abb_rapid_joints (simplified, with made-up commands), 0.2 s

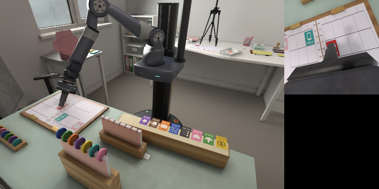R joints 37 66 76 78 22 73, 599 -300 808, 62 0 -79, 0 -100 0, 0. Torso joints 541. Base. Camera 977 421 1293, -74 -41 -53, -48 88 -1
MoveAbsJ [36.8,66.4,76.4,77.5,22.2,73.2], v10, fine, tool0;
g_MoveTo 0.0;
Set_torso [541.1];
Set_base [0.0,0.0,0.0];

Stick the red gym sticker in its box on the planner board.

MoveAbsJ [36.7,66.7,76.1,77.4,22.0,73.4], v10, fine, tool0;
g_MoveTo 0.2;
Set_base [0.0,0.1,0.0];
